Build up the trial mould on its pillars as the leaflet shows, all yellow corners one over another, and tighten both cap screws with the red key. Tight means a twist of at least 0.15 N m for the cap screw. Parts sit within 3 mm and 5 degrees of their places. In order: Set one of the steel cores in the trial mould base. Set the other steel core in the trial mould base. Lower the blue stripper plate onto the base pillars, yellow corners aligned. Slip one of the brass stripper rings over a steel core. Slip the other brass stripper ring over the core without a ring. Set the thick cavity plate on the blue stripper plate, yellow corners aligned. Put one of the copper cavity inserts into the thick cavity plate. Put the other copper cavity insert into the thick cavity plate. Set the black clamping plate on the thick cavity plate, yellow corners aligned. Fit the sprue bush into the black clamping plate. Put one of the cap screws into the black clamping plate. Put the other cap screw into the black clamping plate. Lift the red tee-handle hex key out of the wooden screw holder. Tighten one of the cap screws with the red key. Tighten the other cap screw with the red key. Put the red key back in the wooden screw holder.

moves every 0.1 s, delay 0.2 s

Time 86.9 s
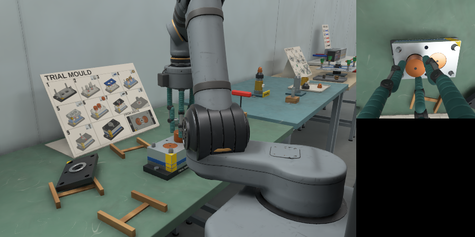C517 R503577464498600501502501400043e512482409

R498513501
R499504500e497504500
hold
hold
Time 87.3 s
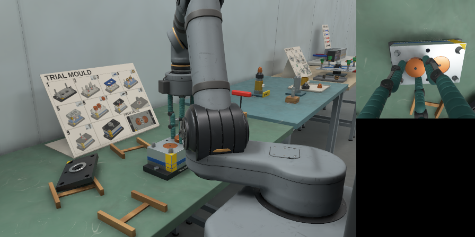C517 R503582464499600500501500400043e512483410

hold
R499500500500500500510
R499500500500500500508
hold
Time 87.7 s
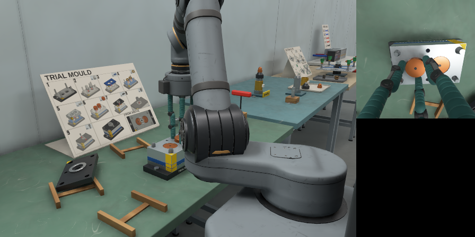C517 R503582464499600500502500400043e511484410

hold
hold
hold
R498488499501501501504
R494477498502503501510
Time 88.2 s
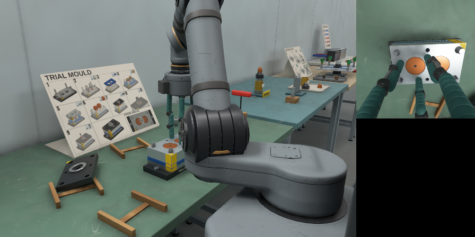C517 R503582464499600500502500400051e511484410

R485477494504509503500
R476483491506514504512
R473489490506516504500
R474493490506517505508
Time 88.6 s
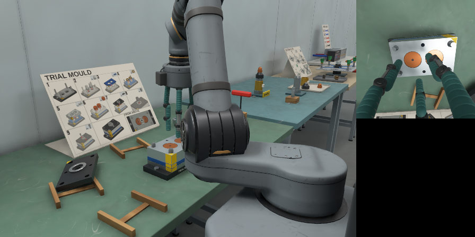C517 R501575463498600503498503400059e511482405

R475496491507518506500
R475497491507517505508
R474498490506517506500
R474500490505517506508
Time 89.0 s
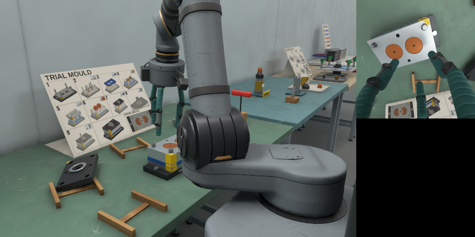C517 R488571459492598516469513406073e508480393

R475500490505517506500
R474501490505517506508
R473502489502517505500
R472502489500518504509
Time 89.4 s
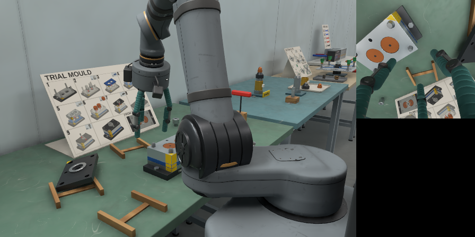C517 R477570455489596527444516418084e506479384

R473504489499518503500
R473504489499518503510
R473505488499519503500
R473506489499519503509
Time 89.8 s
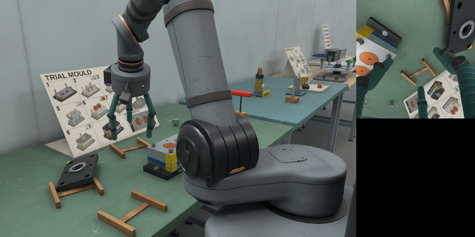C517 R465572450491595531424513437097e500481380

R475506489497518501500
R476506489496517499507
R477507490495516498500
R478508490494516498507
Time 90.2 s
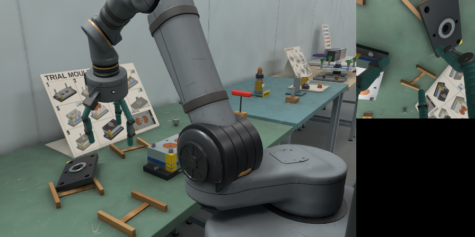C517 R453574445497595530409509461109e492484381

R478509491494516497500
R479510491495517496508
R479511490495517496500
R479511490496516496506
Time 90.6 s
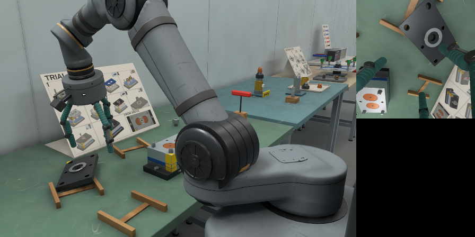C517 R443577441508598521402511484119e480492387

R479513491496516496500
R480516491496516496500
R484521492497513496500
R488523494498508498500
